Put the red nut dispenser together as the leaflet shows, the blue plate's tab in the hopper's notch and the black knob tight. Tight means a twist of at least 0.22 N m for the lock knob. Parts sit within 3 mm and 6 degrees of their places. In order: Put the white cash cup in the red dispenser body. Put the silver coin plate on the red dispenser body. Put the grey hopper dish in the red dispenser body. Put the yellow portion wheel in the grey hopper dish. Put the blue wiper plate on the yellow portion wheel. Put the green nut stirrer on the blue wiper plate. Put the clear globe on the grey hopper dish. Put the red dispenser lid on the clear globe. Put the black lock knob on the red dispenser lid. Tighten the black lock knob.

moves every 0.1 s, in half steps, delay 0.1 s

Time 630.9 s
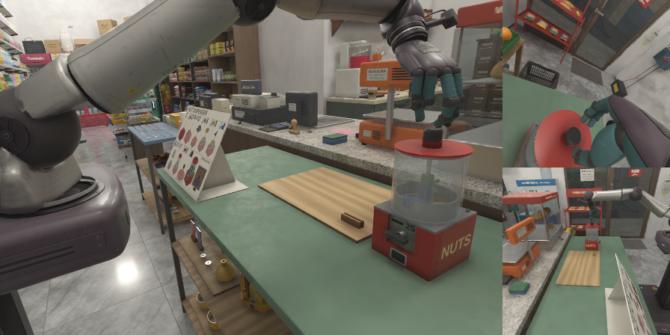C518 R579523384503600501515500401042t515518624i523575626m506576625r490540566l479540559e499472360

R394432477505500473500
R387434477505500473500
R397444480505500475500
R417456484504500480500
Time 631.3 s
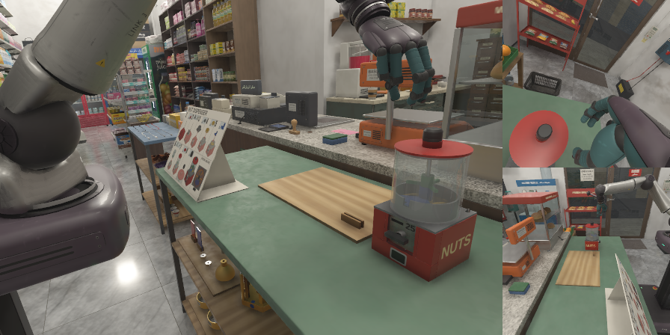C518 R563512380518598503516500401042t515518624i523575626m506576625r490540566l479540560e486453346

R442470488503500487500
hold
hold
hold
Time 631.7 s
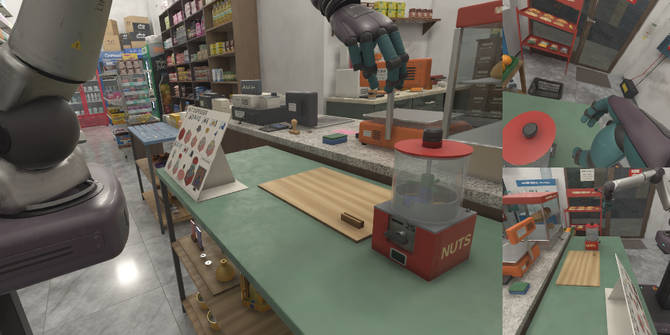C518 R555507379526597504516500401042t515518624i523575626m506576625r490540566l479540560e474444340

hold
R507502501499492502500t500499500i500501500m500501500
R519506502496484505500
R535512505494474508500
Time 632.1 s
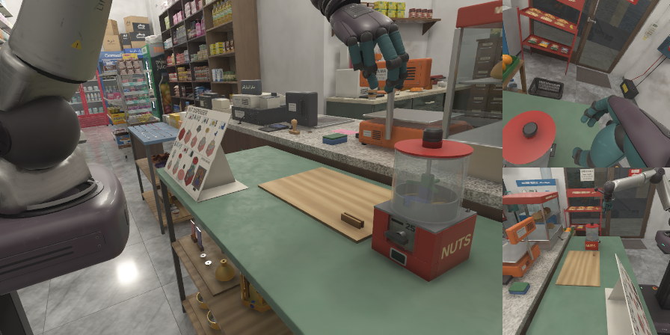C518 R555507379525597505517500402043t515518624i523575626m506576625r490540566l479540560e474444340

R545516506494466511500
R550520508493460512500
R552522509493456512500
R554522511493456512500
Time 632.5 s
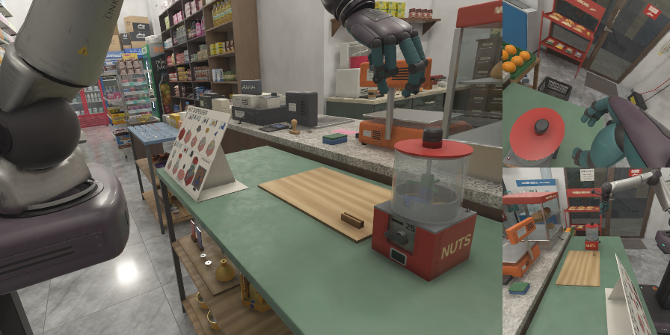C518 R562510380518598505536498407044t515518624i523576626m506577626r490540566l479540560e478447340

R555522512493456512500
R556522510493456512500
R555522509493454512500
R555522509493456512500
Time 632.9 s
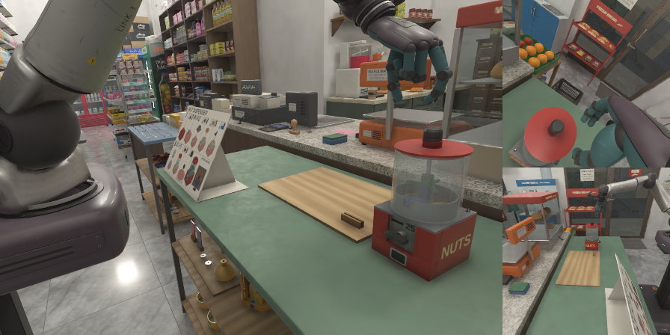C518 R571514382509599504558498418044t515518624i523576626m506577626r490540566l479540560e483452340

R551522511493456512500t500501500i500499500m500499500
R545530509494464511500t500505499i500497499m500497499r500500499l500500499
R535538508494470508500t500500501i500499500m500499500r499500500l500499500
R522548505496480505500t500504500i500497500m500498500r500500499
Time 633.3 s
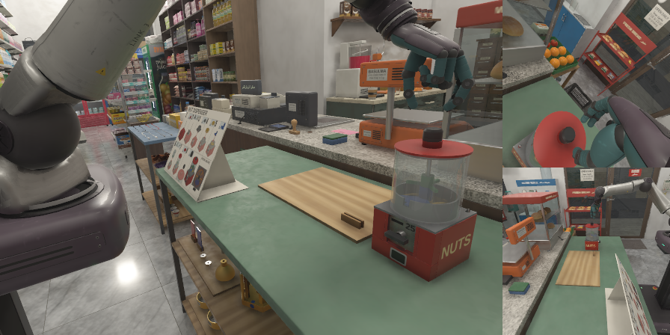C518 R579518384501600501575500434040t515520624i523574625m506575625r490540566l479540559e489458340

R512554502t500499500i500501500r500500501
R503554500m500499500
R498550499t500498500i500501500
R498534499
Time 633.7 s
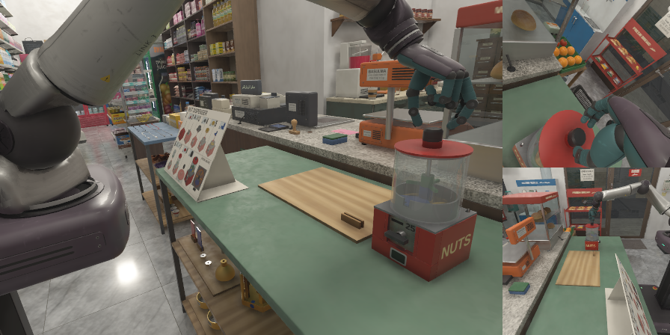C518 R582527384500600500579500439039t515520624i523574625m506574625r490540566l478539560e492462340

hold
R498506499
hold
hold
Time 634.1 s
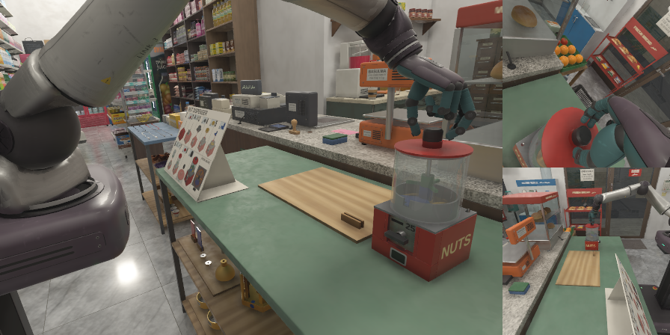C518 R582531384500600500579500439040t515519624i523574625m506574625r490540566l478539560e493463340

hold
R497498500500502500500t500505500i500495500m500495500
R497498500500504500500
R497498500500506500500t500505500i500495500m500495500
R498498499500508500500t500504500i500495500m500495500
